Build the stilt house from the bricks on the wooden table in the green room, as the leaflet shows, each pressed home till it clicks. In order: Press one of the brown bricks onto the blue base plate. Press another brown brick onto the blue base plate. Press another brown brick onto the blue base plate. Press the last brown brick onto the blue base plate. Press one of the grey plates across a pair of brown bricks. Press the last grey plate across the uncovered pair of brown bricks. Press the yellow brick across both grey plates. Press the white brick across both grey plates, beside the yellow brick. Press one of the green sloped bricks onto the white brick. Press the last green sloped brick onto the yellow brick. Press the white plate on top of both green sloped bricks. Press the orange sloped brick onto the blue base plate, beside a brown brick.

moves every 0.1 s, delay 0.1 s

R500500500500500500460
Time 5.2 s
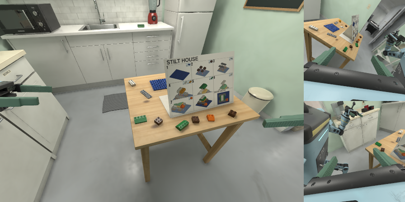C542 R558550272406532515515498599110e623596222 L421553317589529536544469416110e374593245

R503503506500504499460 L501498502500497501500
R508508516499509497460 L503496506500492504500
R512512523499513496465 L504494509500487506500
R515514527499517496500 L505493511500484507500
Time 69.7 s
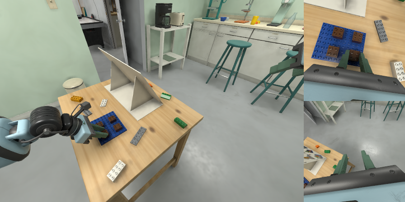C542 R589536320517566573597500477042e636533240 L448613321545582535561500421030e364572251

L500513500
L500516499
L500520499
L500520499
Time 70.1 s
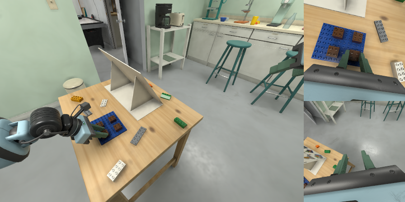C542 R589536320517566573597500477042e636533241 L447613322546581537561501421031e363572251

L500520499
hold
hold
hold
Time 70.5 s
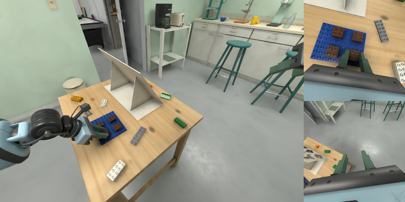C542 R589536320517566573597500477042e636533241 L447614322547580537561501421030e363572251

L500509499
L500502499
L500499499
L500496499
hold
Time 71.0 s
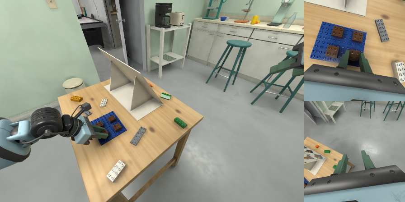C542 R589536320517567573597500477042e636533240 L448614321545582535561500421030e364572251

L500497500
hold
hold
hold
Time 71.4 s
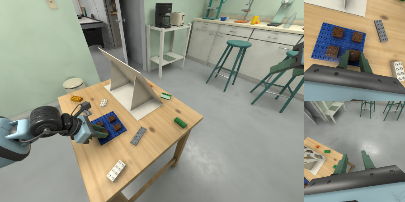C542 R589536320517567573597500477042e636533240 L448612321545582535561500421030e364572251

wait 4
L500500500501500499500
L499500500503500498500
L499501500
L500502500
L500504500
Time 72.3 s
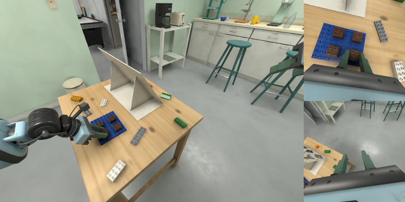C542 R589536320517566573597500477042e637533240 L447613321547580537561501421030e363571250

L500505500
L500506500
L500508500
L500511500
